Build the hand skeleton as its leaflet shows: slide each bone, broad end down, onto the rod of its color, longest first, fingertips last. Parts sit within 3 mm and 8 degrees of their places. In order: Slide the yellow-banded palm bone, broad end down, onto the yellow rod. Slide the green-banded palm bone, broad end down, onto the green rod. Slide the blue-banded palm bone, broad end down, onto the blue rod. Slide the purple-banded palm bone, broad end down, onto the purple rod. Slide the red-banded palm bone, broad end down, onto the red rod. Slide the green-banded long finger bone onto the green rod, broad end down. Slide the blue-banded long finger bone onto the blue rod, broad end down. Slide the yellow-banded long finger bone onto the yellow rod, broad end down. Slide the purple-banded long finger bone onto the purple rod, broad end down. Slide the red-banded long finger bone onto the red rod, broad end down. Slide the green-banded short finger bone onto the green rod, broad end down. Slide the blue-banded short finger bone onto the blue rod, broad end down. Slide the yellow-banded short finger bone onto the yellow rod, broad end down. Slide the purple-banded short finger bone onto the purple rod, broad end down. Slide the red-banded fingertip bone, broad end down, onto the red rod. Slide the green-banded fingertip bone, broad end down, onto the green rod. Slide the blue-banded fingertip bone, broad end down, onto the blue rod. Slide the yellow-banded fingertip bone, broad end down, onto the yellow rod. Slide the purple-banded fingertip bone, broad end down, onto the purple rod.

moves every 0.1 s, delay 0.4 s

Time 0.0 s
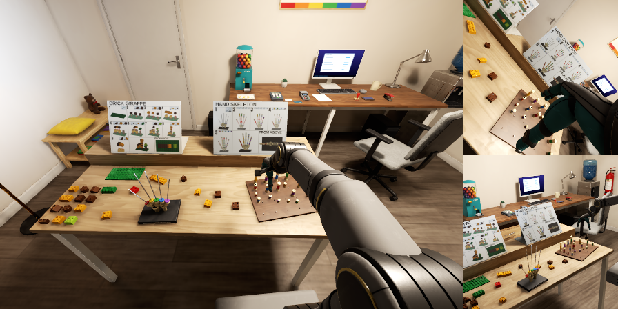C537 R533613364500600500492500600080t513490603i518589604m503590605e539548262

hold
R501500501 B502504500
B507513500
B514525500
B521538500
B527548500
R498500501 B531554500
B532557500
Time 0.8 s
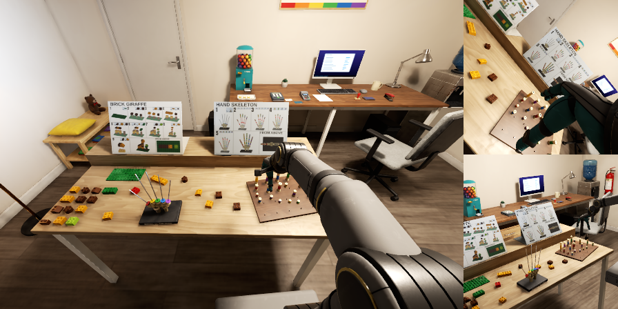C538 R530614361500600500493500600080t513490603i518589604m503590605e537548259

B531556500
B529552500
B525545500
B519535500
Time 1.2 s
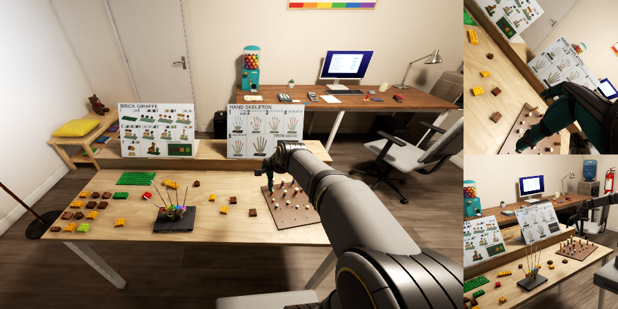C539 R526620367500600500492500600080t513490603i518589604m503590605e533554265

B512522500
hold
hold
hold
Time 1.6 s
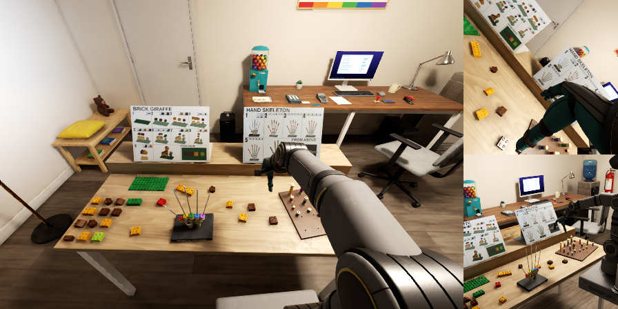C538 R526613368500600500493500600080t513490603i518589604m503590605e533548266

hold
hold
hold
hold
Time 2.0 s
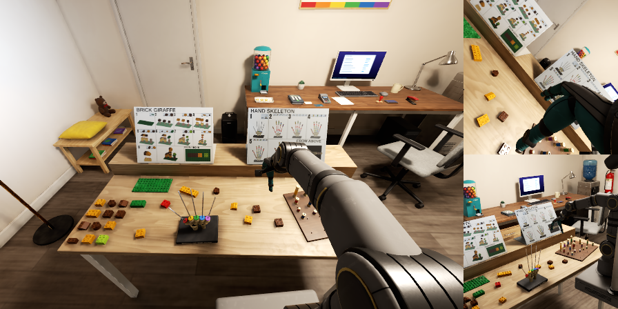C538 R533614357500600500492500600080t513490603i518589604m503590605e540548256

R501503501
R500509501e500509500
R500518500e500518500
R500527500e500526500
R501531500e500527501
R501530501e500526501
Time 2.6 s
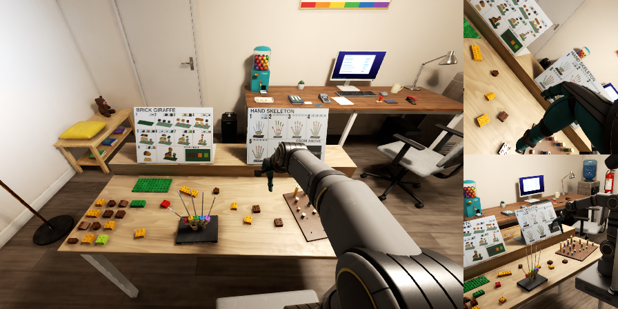C539 R532617360500600500494500600080t513490603i518589604m503590605e536551258

R501528501e500526501
R500527500e500526500
R500526500e500526500
R500524500e500526499
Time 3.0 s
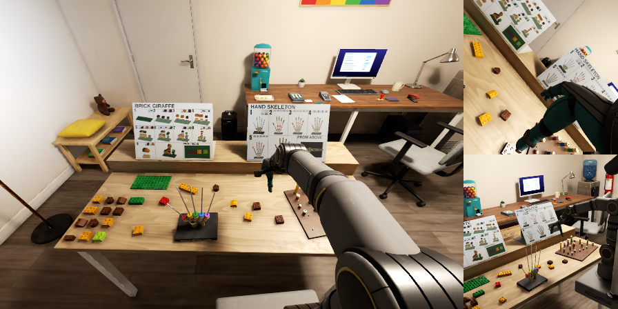C539 R531623361500600500492500600080t513490603i518589604m503590605e538557260

R501519501e500526498
R501512501e500519498
hold
hold
